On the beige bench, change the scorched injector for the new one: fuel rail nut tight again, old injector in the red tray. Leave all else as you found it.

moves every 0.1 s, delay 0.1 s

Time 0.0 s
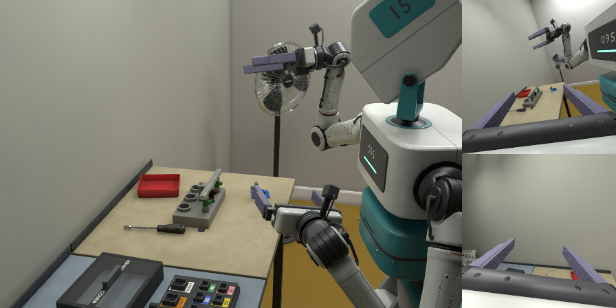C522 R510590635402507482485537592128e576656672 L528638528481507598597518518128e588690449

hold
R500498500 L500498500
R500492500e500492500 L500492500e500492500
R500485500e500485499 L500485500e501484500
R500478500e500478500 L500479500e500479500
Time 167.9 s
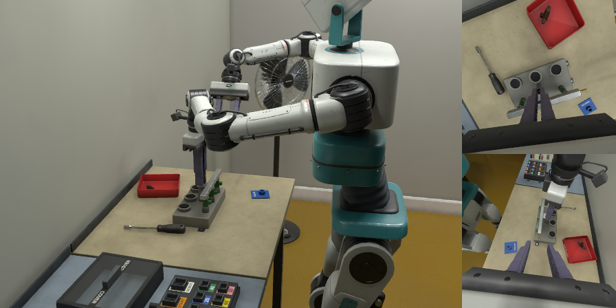C522 R492657678487582444402500522044e569596747 L474683637500600500545500589008e492614564

hold
hold
hold
hold
L500500501500521500500
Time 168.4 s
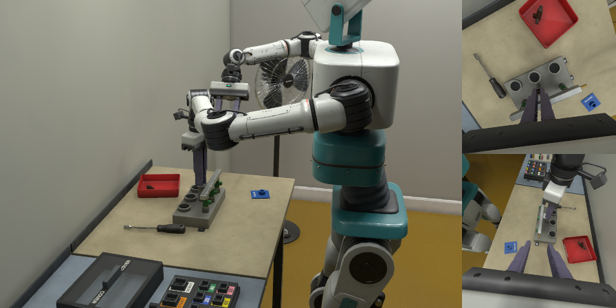C522 R492657678487582444402500522044e569596747 L474683637500600500549500587008e492614564

L500500501500539500500
L500500500500530500500
hold
L501500500
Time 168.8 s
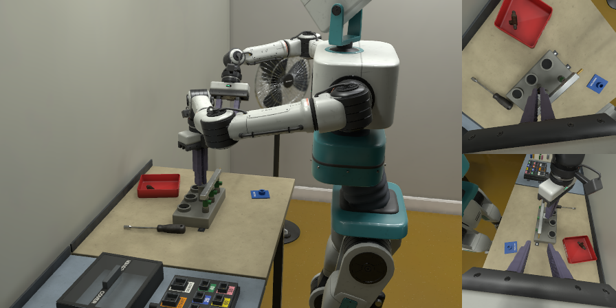C522 R492657678487582444402500522044e569596747 L474683637500600500577500563007e491612564

L501500500500502500500
hold
hold
L501500500500522500500
L501500500500540500500
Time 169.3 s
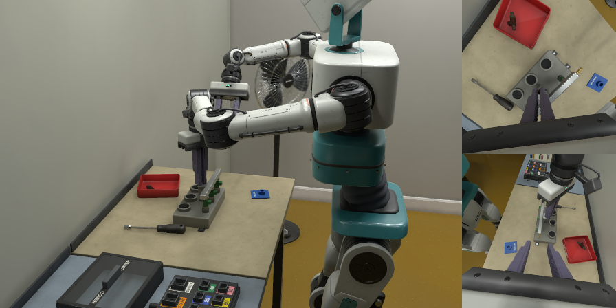C522 R492657678487582444402500522044e569596747 L474683637500600500585500553008e491612564

L500500500500531500500
hold
L500500501499503500500
hold
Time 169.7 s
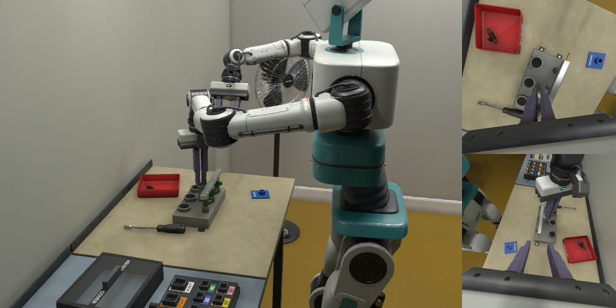C522 R492657678487582444402500522044e569596747 L474683637500600500596500529008e491611564

L500500501500501500500
L500500501501504500500
L500500501501522500500
L500500501500538500500
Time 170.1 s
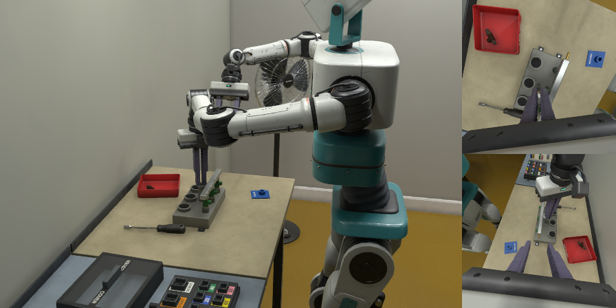C522 R492657678487582444402500522044e569596747 L474683637500600500597500524008e491611564

L500500500500529500500
L500500500500512500500
hold
hold
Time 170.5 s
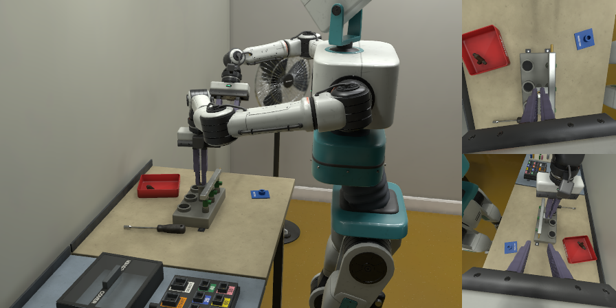C522 R492657678487582444402500522044e569596747 L474683638500600500599500490007e491610564

L500500500500521500500
L500500500500539500500
L500500499500529500500
L499500499500512500500
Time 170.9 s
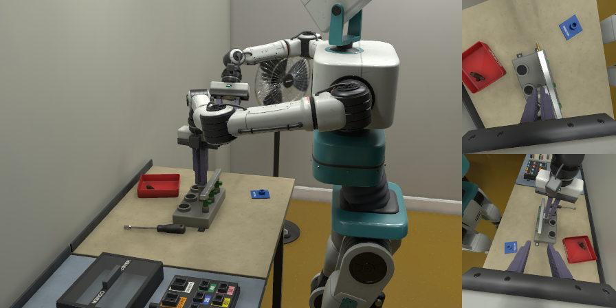C522 R492657678487582444402500522044e569596747 L474683638500600500590500457008e491610564

hold
hold
L499500499500522500500
L499500499500540500500
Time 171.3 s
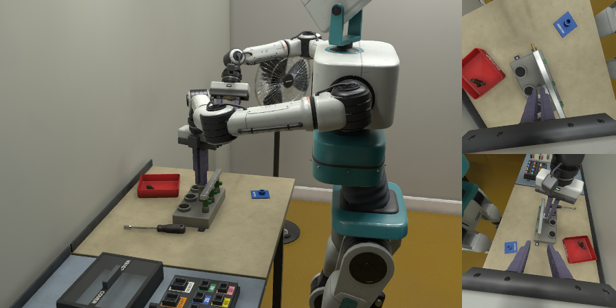C522 R492657678487582444402500522044e569596747 L474683637500600500583500444008e491609564

L499500500500531500500
hold
L499500500500503501500
hold
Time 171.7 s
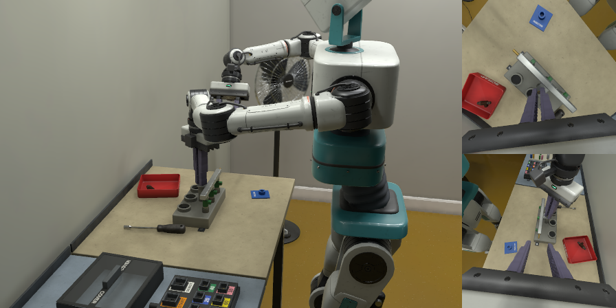C522 R492657678487582444402500522044e569596747 L474683637500600500565500424008e491609564

hold
L499500500500522500500
L499500500500540500500
L499500501500530500500
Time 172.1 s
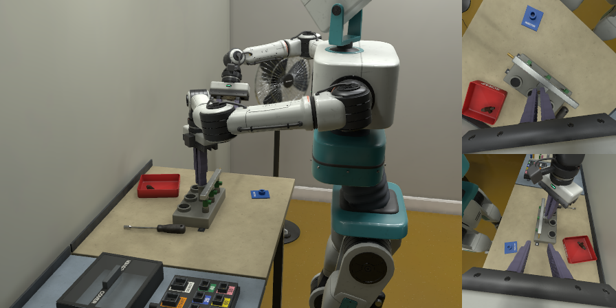C522 R492657678487582444402500522044e569596747 L474683637500600500541500409008e491608564

L499500501500511500500
hold
hold
L499500501500521501500
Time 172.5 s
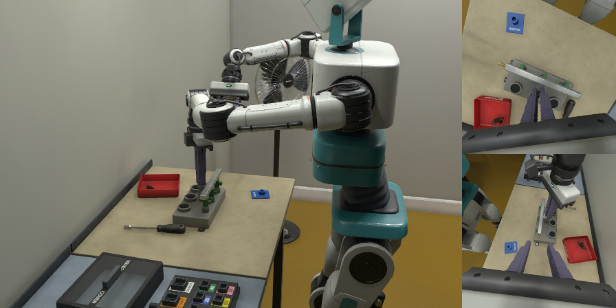C522 R492657678487582444402500522044e569596747 L474683637501600500531500405007e491608565

L499500501500539501500
L500500501501530500500
L500500501501513500500
L500500501500504500500
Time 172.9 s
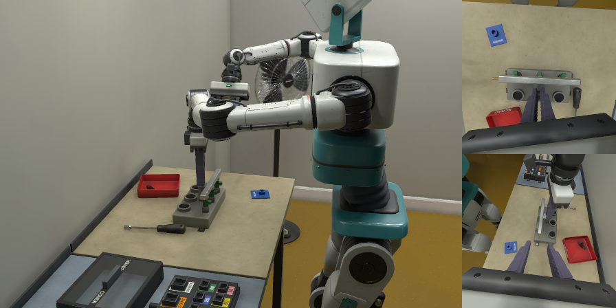C522 R492657678487582444402500522044e569596747 L474683637500600500495500400008e490607564

hold
hold
L500500501500522500500
L500500501500540500500
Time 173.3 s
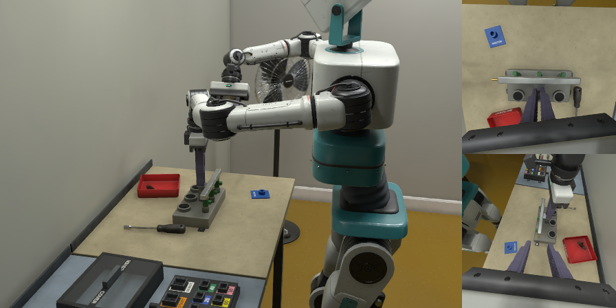C522 R492657678487582444402500522044e569596747 L474683637500600500483500401008e490607565

L500500501500531500500
hold
L501500501500503500500
hold
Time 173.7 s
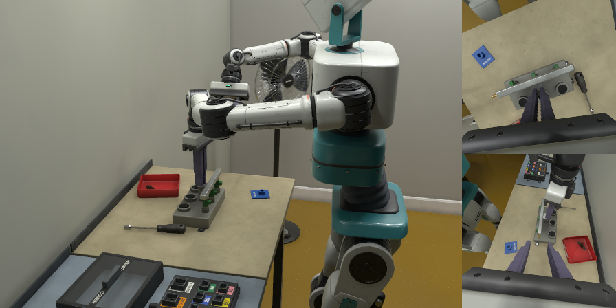C522 R492657678487582444402500522044e569596747 L474683637500600500458500409008e490607565

L500500501500504500500
L500500501500522500500
L500500501500538500500
L501500500500529500500
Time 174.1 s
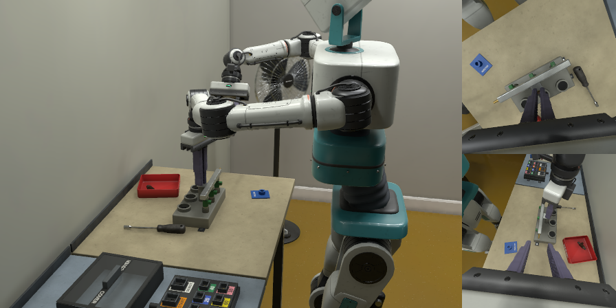C522 R492657678487582444402500522044e569596747 L474683637500600500433500426008e490606565

L501500500500511500500
hold
hold
L500500500500501500510
L500500500500501500507
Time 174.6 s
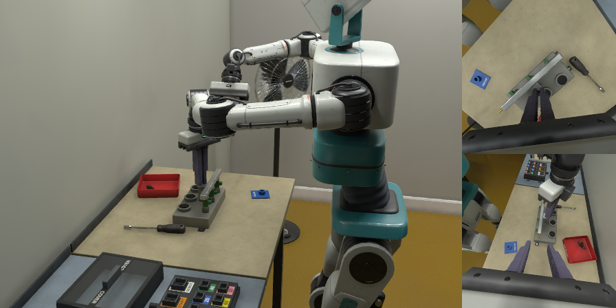C522 R492657678487582444402500522044e569596747 L474683637500600500427500432007e490606565

hold
L500500500
L500500500500487500500
L500500500500464500500
